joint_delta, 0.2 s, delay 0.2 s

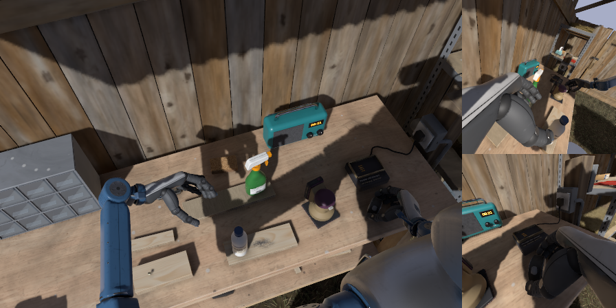R joints -16 53 -41 125 -31 -60 141, 482 -278 924, 50 40 -77, 64 -77 1, 76, tips 22 18 177, 29 116 178, 6 115 178, -18 116 173, -39 119 155. L joints 19 51 -17 87 113 -85 -17, 584 343 1134, -55 -57 -61, -73 69 1, 88, tips 21 -11 177, 30 -121 179, 5 -121 178, -18 -122 173, -39 -125 155. Torso joints 638. Camera 28 376 2219, 55 -14 -83, -31 -95 -5

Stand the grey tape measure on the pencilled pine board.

R500500500500500500500488t500505500i500492500m500494500r500492500l500495500 L500500500500500500500501t500500500i500500500r500501500l500500500
